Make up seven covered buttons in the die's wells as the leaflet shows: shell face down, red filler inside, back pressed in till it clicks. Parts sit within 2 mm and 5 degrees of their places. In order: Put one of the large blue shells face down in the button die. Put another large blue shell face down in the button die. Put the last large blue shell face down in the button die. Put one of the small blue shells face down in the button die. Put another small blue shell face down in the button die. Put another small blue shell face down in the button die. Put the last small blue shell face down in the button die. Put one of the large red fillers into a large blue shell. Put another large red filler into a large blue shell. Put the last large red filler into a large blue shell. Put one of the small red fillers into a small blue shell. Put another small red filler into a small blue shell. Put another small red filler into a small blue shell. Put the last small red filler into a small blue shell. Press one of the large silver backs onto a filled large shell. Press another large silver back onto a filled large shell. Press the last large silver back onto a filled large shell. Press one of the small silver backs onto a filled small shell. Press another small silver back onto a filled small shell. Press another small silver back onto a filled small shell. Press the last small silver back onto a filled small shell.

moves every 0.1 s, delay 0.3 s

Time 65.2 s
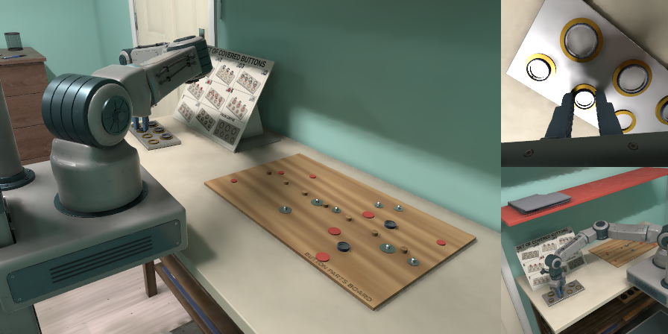C525 R411617572500600500595500468024e463543504

hold
R500497500
R500491500
R504485495500501500500
R511482487500503500500e520489491
R522484476500505500500e533489486
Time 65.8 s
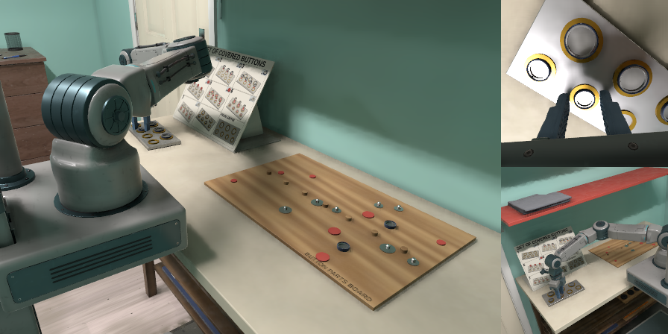C525 R411617573500600500595500468035e463543504

R530488467500506500500e543487479
R536493460500507500500e548487474
R538497456499507500500e548488470
R540499455499508500500e546488467
R540501455499508500500e544490464
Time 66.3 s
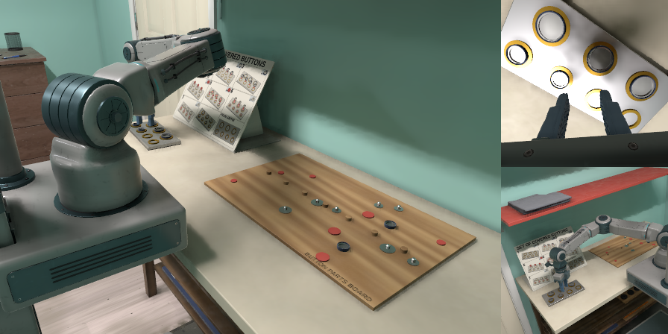C525 R418609564500600501593500463035e475537498

R540500455499507500500e542490461
R540500455499507501500e540491458
R539501455499507501500e537492456
R540501455499508500500e534493454
R540500455499508500500e531492451
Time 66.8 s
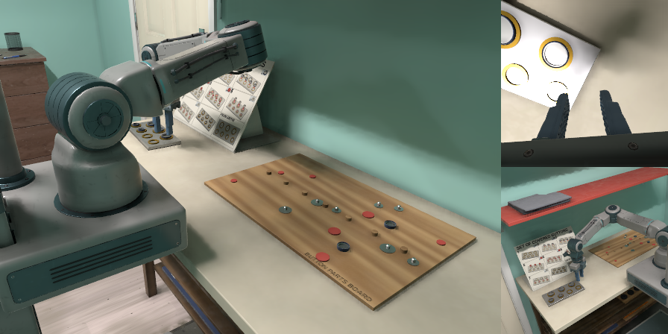C525 R438608541501600501587500451035e498531480

R540500455499507500500e529493448
R540501455500507500500e526494445
R539501456500507499500e522494444
R539500455499508500500e518494442
R539500455499507500500e514494440
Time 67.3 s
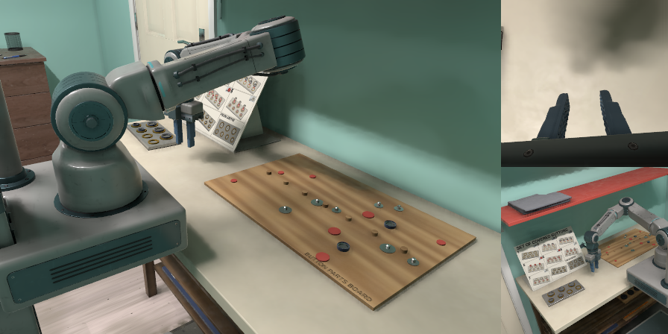C525 R457608517500600500580500440035e515527455

R539500455499507500500e510494438
R539500456499507500500e506496437
R539500456500508500500e501496435
R539500456500508500500e496495436
R539500456499507500500e492495438
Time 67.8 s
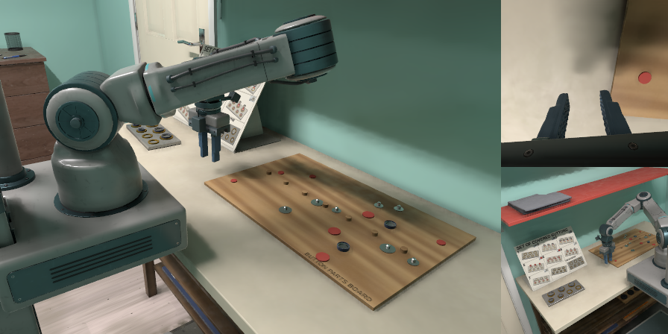C525 R477608494500600500571500430035e523524424

R539500456499507500500e488498439
R540500456500507499500e484499441
R539500455500508499500e481499444
R539499456499507500500e479499449
R539500456499507500500e477500453
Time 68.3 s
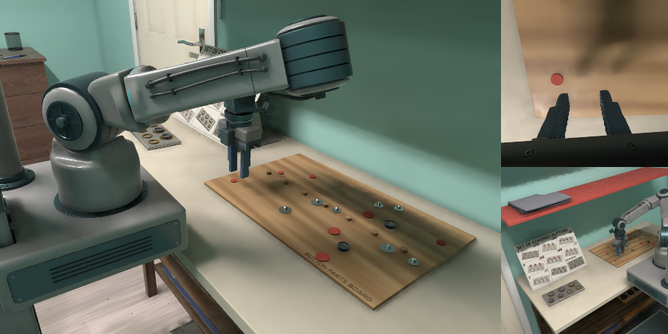C525 R497608471499600500562501421035e520523391

R539500456500507500500e476501458
R539500456500508500500e476500462
R539500456500508500500e477501467
R539500456499507499500e478502470
R539502456499507499500e481504475
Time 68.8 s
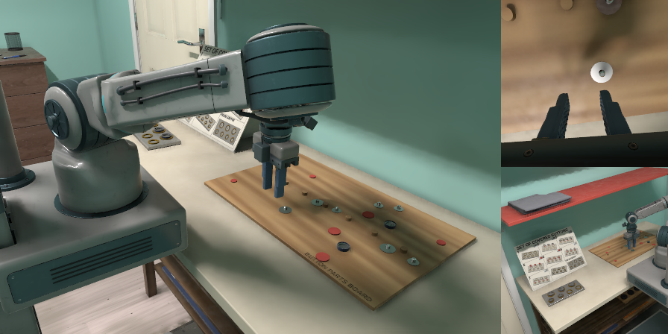C525 R516608447500600500551501414035e509523364

R539505457500507500500e484506480
R537508460500508500500e488508484
R532510464500508499500e491509488
R525510472499506499500e495508492
R517507482499504499500
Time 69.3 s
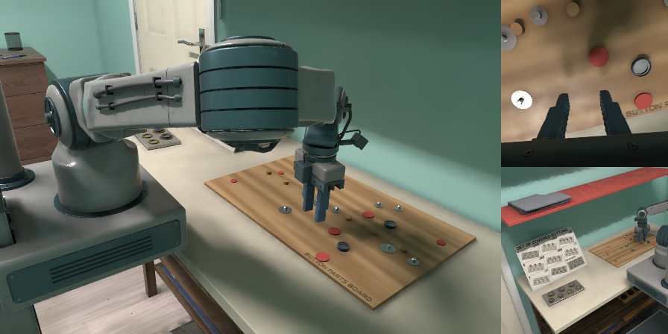C525 R536609424499600500539501408035e498525350

R510504490500503500500
hold
hold
hold
hold
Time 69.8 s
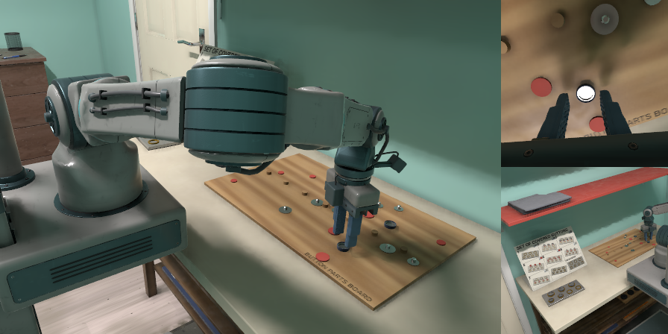C525 R547613411500600500530500405035e495528346

hold
R499503500
R498507500
R498509500
R499509500
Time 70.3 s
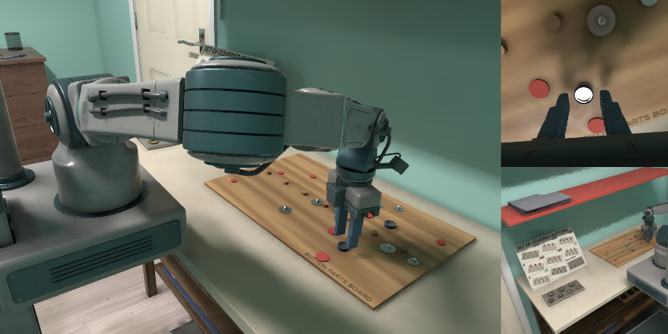C525 R547613411500600500529500404035e495528346

R500506500
hold
hold
hold
R500500500500500500486
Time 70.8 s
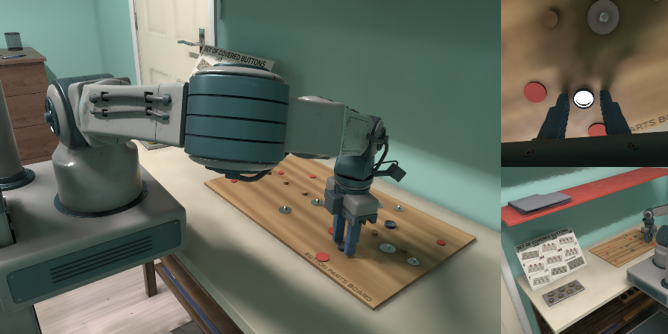C525 R547617411500600500529500404035e496530346

hold
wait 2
R499497500
R499491500500500500495e498497499
R497485505500499500500e499494501
R492482514500497500500e501490504
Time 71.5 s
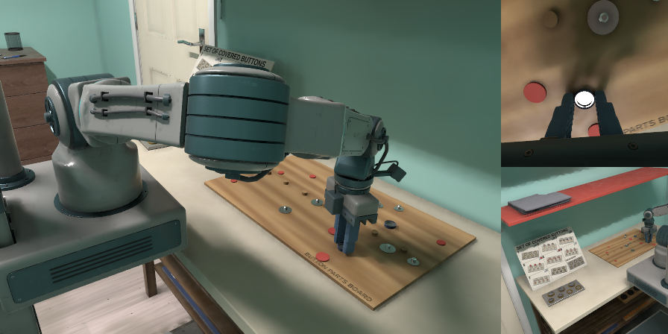C525 R547617411500600500529500404025e496530346

R484483525499495500500e505490508
R477487536499493500500
R472492543500492500500
R469496547500492500500e519496523
R468499548501493500500e521499526
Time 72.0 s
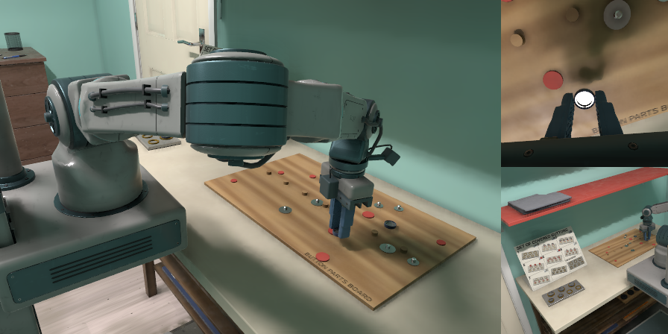C525 R544610416500600500533500406025e496526347

R467500548501493501500e522500529
R467500547500492501500e523498534
R466500547500492500500e523500537
R466500547500492500500e523501540
R465500546501492500500e521501543
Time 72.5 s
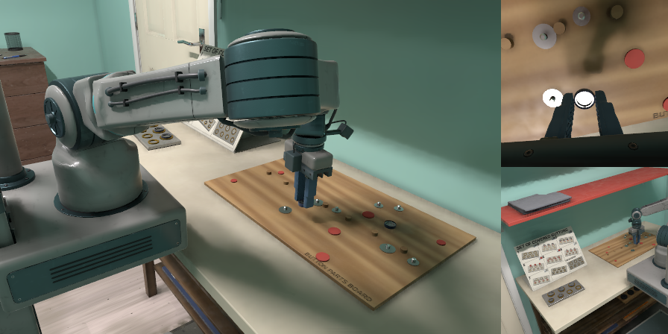C525 R529608440500600500545500411025e506523360

R464500546501492500500e519500547
R464500545500492500500e518501550
R463500545500492501500e515502554
R463500544500493501500e512503556
R463500544501493500500e509504556
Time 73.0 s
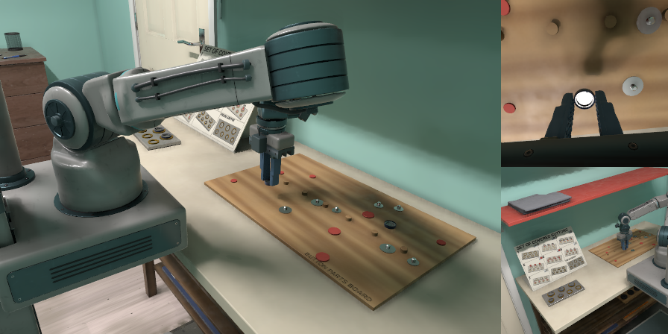C525 R511608464500600500558500418025e518523381

R462500544501492500500e506504556
R461500543500492500500e502504559
R461500542500492500500e498504558
R461499542500492500500e494504558
R460500542501492500500e490506558
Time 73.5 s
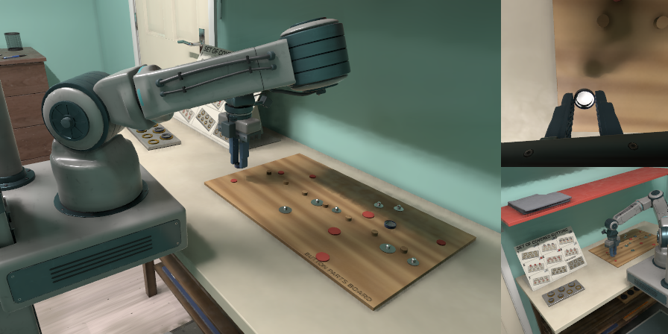C525 R493608488500600500568500427025e524524410

R459500542501492500500e487505556
R459500541501492501500e483504554
R459499540500493501500e480506553
R458499540500493500500e476508553
R457500539501492500500e473506550
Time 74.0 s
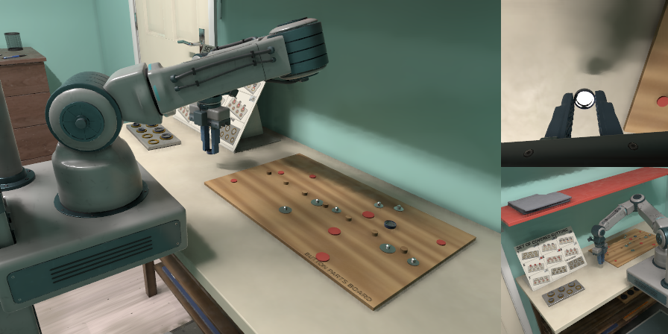C525 R473608510500600500578499437025e521527441

R457500539501492500500e470507548
R457499538501492500500e468507545
R456499538501492500500e465507543
R455500537501492500500e462507541
R455501537500492500500e460507538
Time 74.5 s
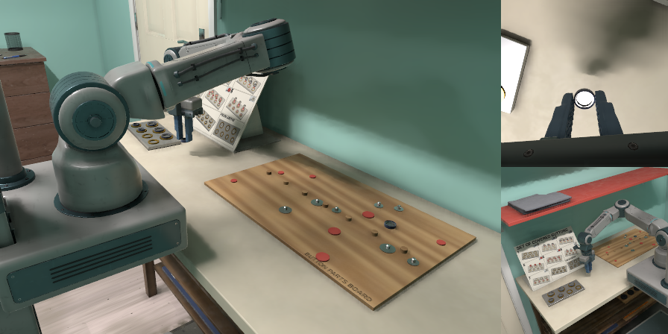C525 R451608531500600500586500449025e508530468

R457501535500492500500e459508535
R460502532501493500500e462509529
R467503526501494501500e469510522
R476506519501495501500
R486507511501497500500
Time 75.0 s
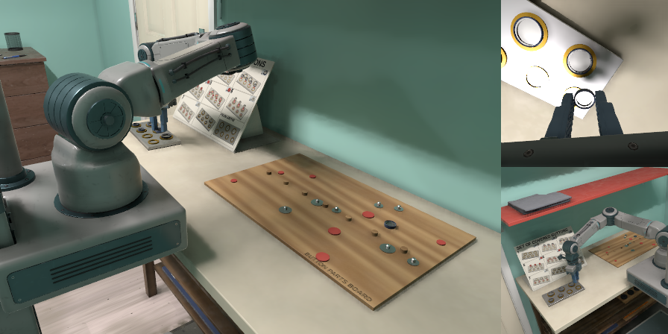C525 R429609551500600499592499461025e488534489

R494508504
R499506501
R501504500
hold
hold
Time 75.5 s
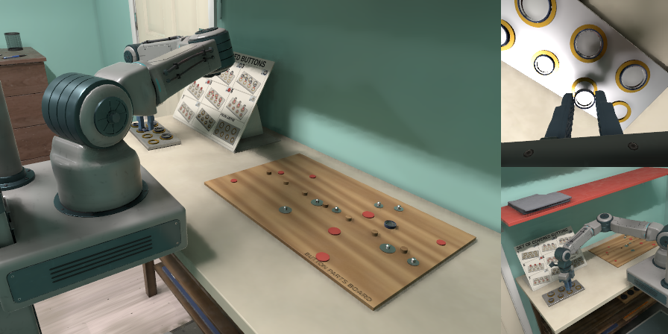C525 R418612560500600500595500468025e477538497

hold
R500505500
R500510500
R499510500
R500506500
R500503500
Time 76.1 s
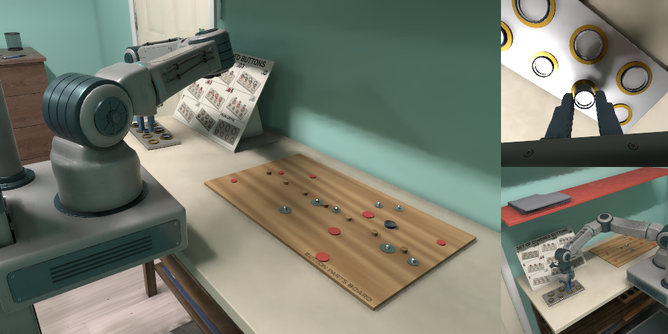C525 R418613560500600500595500468025e477538497

hold
hold
hold
R500500500500500500515
R500500500500500500511
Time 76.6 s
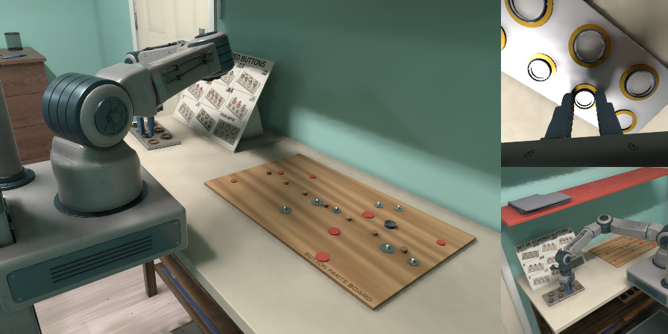C525 R418617560500600500595500468025e477540498

hold
hold
R500496500
R500491500
R505486496500501500500e506494496
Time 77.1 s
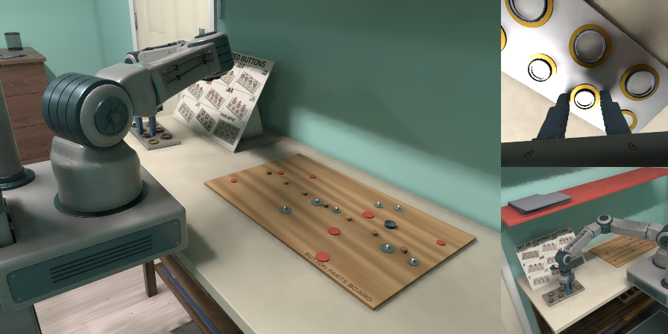C525 R418617560500600500595500468036e477540498

R513483489500502500500e516492490
R524484481500504500500e526489483
R534488474500505500500e535489476
R541493469500506500500e539488470
R544497466499507500500e541489465
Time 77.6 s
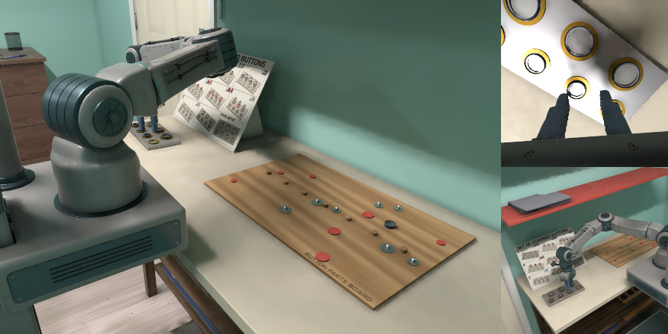C525 R421611557500600500594500466036e480537496

R545499464499507500500e539493463
R545500464499506500500e538494460
R546500465499506500500e535494458
R546500465499507500500e532495457
R545500465500507500500e530495454
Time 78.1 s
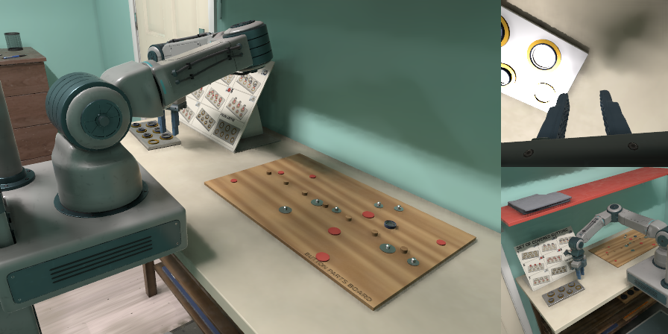C525 R442608540500600500590500456036e499532479

R545500465500507500500e527494452
R545500465499506500500e524493450
R545501464499506500500e521496449
R546501464499506500500e518496448
R546500465500507500500e514496448
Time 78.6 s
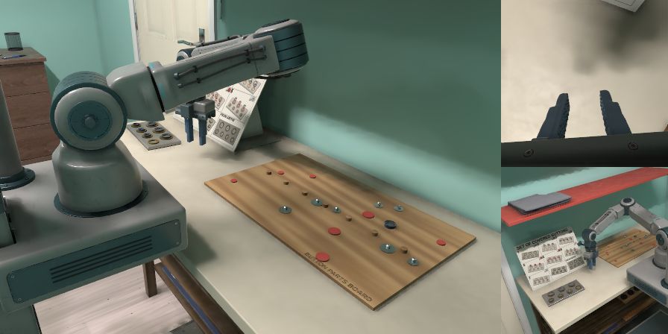C525 R463608523500600501584500446036e515529456

R545499466500507499500e511496448
R545500465500507499500e508498448
R545500465499506500500e505498449
R545500465499506500500e502498450
R545500465499507500500e500499451
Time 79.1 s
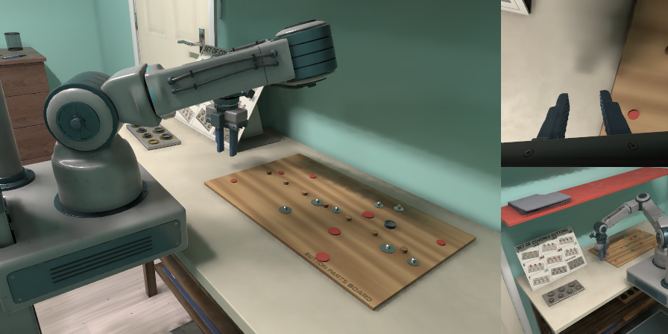C525 R488608503500600501577500436036e523527428

R545500465500507500500e497499454
R545500465500506500500e495499456
R545500465500506499500e493500459
R545500465500507499500e492501463
R545500465500507500500e492503467
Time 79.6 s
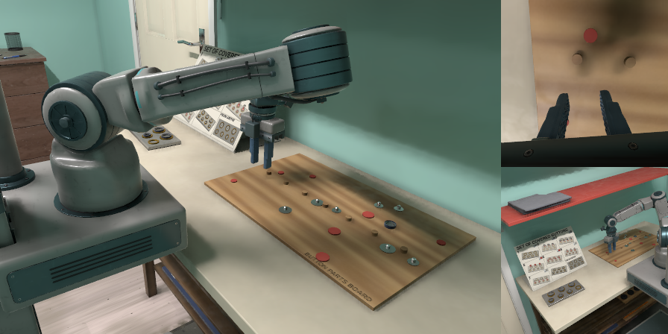C525 R511608484500600500569501427036e524526403

R546500466499507500500e492502470
R546500466499506500500e492502473
R545499465500506500500e492503477
R545499465500507500500e492503478
R545500465500507499500e493504482
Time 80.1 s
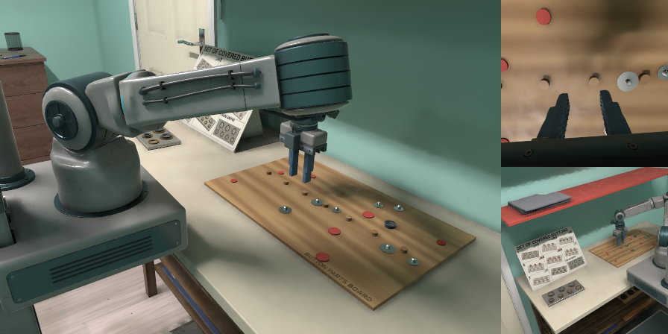C525 R534608465500600500560500420036e520527384

R545500466500506499500e495505486
R545502465500506499500e496507488
R545505466500507500500e498508492
R542508468500507500500e500511495
R537509472500507499500e502513498
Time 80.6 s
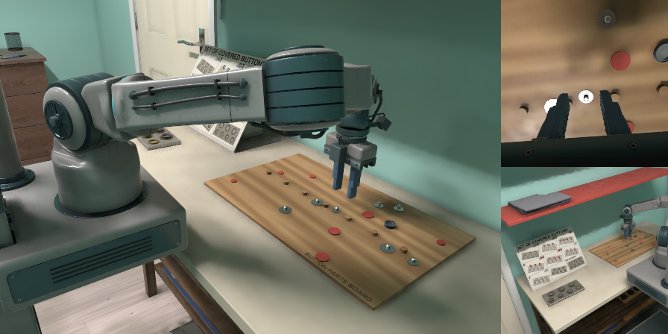C525 R557608447500600500551500414036e516529373

R528510478499505499500
R519508485499504499500
R510504493
R504501497
hold
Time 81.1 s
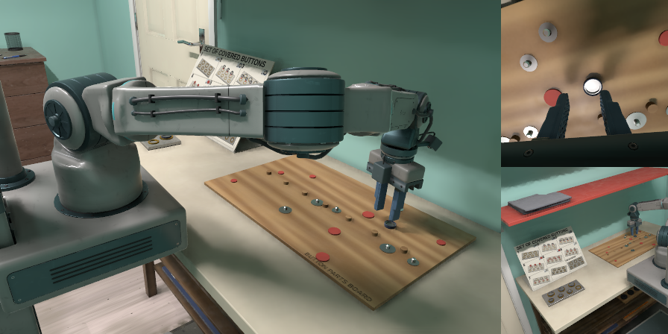C525 R575613432500600500541500409036e516535371

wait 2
R500504500
R500508500
R500511500
R500510500
hold
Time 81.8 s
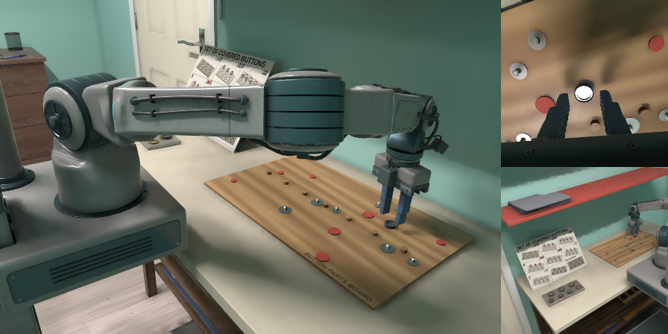C525 R577614430500600500540500408036e516536371

hold
hold
R500500500
hold
R499500500500500500486
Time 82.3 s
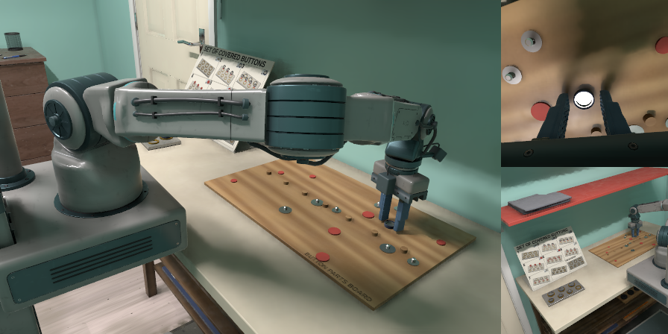C525 R577617430500600500540500408036e516537371

hold
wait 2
R500497500
R500491500500500500495
R496485504e498495498
R487481510500498500500
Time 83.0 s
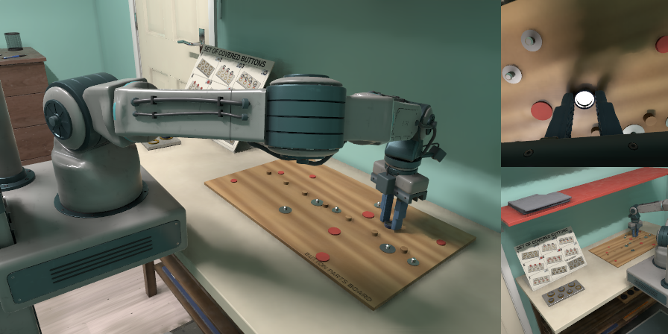C525 R577618430500600500540500408025e516537371

R476483518500495501500
R465486525500493501500e497485500
R457492531500493500500e499490502
R453497534500493500500e501493505
R452499535500493501500e503494509
